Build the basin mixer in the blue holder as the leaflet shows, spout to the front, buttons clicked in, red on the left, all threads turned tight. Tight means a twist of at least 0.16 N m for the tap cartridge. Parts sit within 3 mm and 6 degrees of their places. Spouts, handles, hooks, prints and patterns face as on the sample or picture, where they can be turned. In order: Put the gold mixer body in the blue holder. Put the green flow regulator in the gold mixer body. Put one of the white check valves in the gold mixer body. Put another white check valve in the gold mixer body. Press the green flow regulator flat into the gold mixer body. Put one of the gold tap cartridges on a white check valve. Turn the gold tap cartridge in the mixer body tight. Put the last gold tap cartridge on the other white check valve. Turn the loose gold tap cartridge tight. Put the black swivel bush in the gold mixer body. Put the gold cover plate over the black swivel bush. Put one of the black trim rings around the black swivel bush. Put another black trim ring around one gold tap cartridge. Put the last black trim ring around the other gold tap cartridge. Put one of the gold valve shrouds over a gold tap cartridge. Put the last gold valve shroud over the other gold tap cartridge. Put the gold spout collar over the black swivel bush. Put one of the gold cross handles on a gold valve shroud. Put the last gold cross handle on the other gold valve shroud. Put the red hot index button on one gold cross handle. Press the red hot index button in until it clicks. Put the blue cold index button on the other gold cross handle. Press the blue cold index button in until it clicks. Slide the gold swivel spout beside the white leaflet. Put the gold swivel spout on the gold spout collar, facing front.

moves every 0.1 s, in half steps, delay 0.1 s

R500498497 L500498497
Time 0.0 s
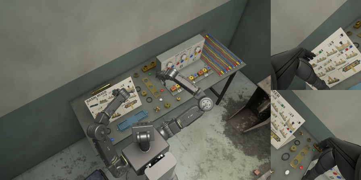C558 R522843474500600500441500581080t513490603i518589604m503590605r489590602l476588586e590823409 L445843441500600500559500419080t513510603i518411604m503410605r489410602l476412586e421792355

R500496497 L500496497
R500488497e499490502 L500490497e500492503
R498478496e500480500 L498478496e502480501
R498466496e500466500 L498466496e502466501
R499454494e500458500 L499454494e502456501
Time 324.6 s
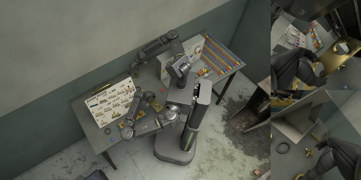C558 R466892533500600500414500450079t512493604i520585605m505585605r492534555l482533550e553825566 L500880453497600504424500435052t513494604i520429605m506429605r491465547l482465543e463843365

L444492458500454500500
L443494462500454500500
L443496465500454503500
L445496466500452503500
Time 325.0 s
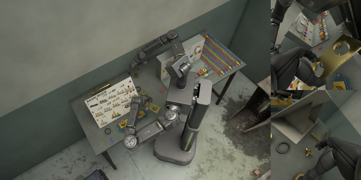C558 R466892533500600500414500450079t512493604i520585605m505585605r492534555l482533550e553825566 L490879444496600502448500415052t513494604i520429605m506429605r491465547l482465543e468841351

L445498469500452503500
L445500469500454500500
L445502469500454500500
L445504469502454501500
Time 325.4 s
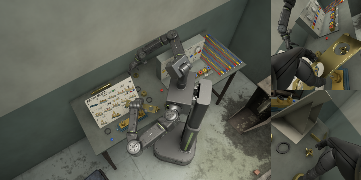C558 R466892533500600500414500450079t512493604i520585605m505585605r492534555l482533550e553825566 L480879439495600501474500404052t513494604i520429605m506429605r491465547l482465543e474839342

L447508470500454503500
L447514470500454503500
L448522472500454503500
L450530473500452503500
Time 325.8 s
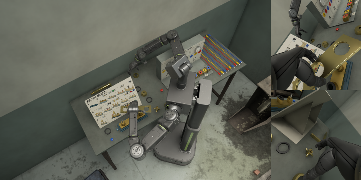C558 R466892533500600500414500450079t512493604i520585605m505585605r492534555l482533550e553825566 L470881434494600500501500400052t513494604i520429605m506429605r491465547l482465543e479839336

L458542476500454503500e514510488
L465554480499454502500e509516495
L477566487500454500500e506528502
L488574493502456501500e504538508
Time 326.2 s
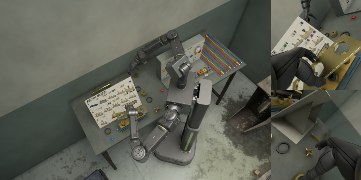C558 R466892533500600500414500450079t512493604i520585605m505585605r492534555l482533550e553824566 L462888429493600498529500404052t513494604i520429605m506429605r491465547l482465543e482841334

L497572498502464501500
L501562498500476503500
L504538498
hold
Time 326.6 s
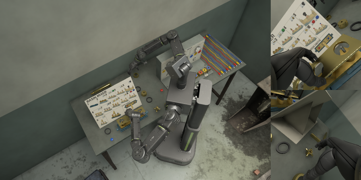C558 R466892533500600500414500450079t512493604i520585605m505585605r492534555l482533550e553825566 L460900428494600497549501413052t513494604i520429605m506429605r491465547l482465543e483847335

L503502500
L503498500500500500500
hold
L503498500
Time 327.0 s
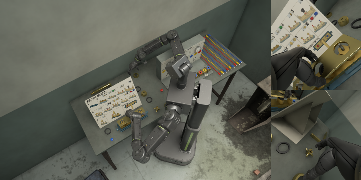C558 R466892533500600500414500450079t512493604i520585605m505585605r492534555l482533550e553825566 L460903428493600497551501414052t513494604i520429605m506429605r491465547l482465543e483848335

L504500501
L505504504503500500500
L505508504
L503510502
L503510500
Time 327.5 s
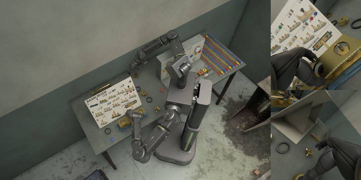C558 R466892533500600500414500450079t512493604i520585605m505585605r492534555l482533550e553825566 L460903429494600498551501414052t513494604i520429605m506429605r491465547l482465543e483849335

L504510498
L504510498
L503510500
L501510498
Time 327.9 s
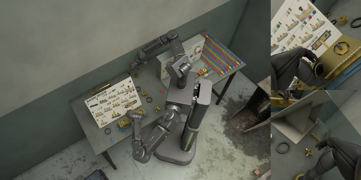C558 R466892533500600500414500450079t512493604i520585605m505585605r492534555l482533550e553825566 L460906429494600498551502414052t513494604i520429605m506429605r491465547l482465543e483850336

L501510498
L501510498
L503510500
L503510500
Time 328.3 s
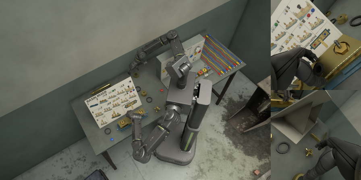C558 R466892533500600500414500450079t512493604i520585605m505585605r492534555l482533550e553825566 L460908429494600498551502414052t513494604i520429605m506429605r491465547l482465543e483851336

L503510500
L501510498
L501510498
L501510498
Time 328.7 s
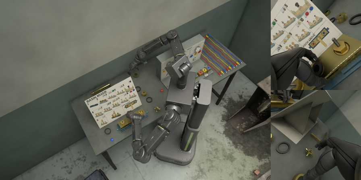C558 R466892533500600500414500450079t512493604i520585605m505585605r492534555l482533550e553825566 L460911429494600498551502414052t513494604i520429605m506429605r491465547l482465543e483852336

L503510500
L503510500
L503510500
L501510498
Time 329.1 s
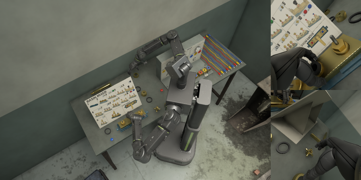C558 R466892533500600500414500450079t512493604i520585605m505585605r492534555l482533550e553825566 L460913429494600498551502414052t513494604i520429605m506429605r491465547l482465543e484854337

L502510497
hold
hold
hold
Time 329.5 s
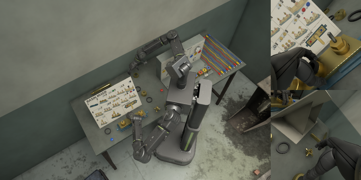C558 R466892533500600500414500450079t512493604i520585605m505585605r492534555l482533550e553825566 L460915429494600498551502414052t513494604i520429605m506429605r491465547l482465543e484854337

L501500498t501481498i499510499m500510498r500499500
Lt500493500i500504500m500504500
Lt500501500i500499500m500499500r500501500
Lt500501500r500501500
Lt500501500i500498500m500498500
Lt500502500i500498500m500498500
Lt500505500i500495500m500495500r500500501l500500501
Lt500509500i500490500m500490500r500501503l500500502
Lt500509500i500490500m500490500l500501503
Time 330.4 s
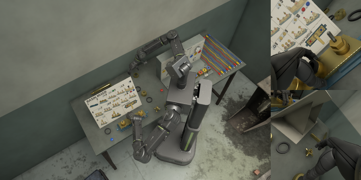C558 R466892533500600500414500450079t512493604i520585605m505585605r492534555l482533550e553825566 L460915429494600498551502414058t512497604i520426605m506426605r492465547l482465543e484855337

Lr500500505l500502505
Lt500502500r500500504l500501503
Ll500500502
Lr500500502l501500501
